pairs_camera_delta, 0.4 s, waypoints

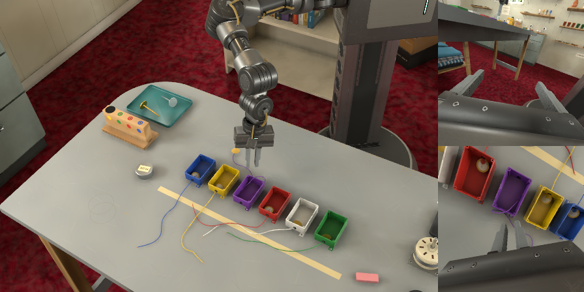R 99 49 1503, -1 80 61, -100 4 -7, 16. L 782 50 1661, -98 9 20, 8 -72 69, 110. Camera 2062, -8 -67 -73

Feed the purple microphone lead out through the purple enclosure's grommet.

R: position x=+5 y=-14 z=+13 rotation rx=-0.1 ry=-12.7 rz=-9.4 | L: position x=+0 y=+0 z=+0
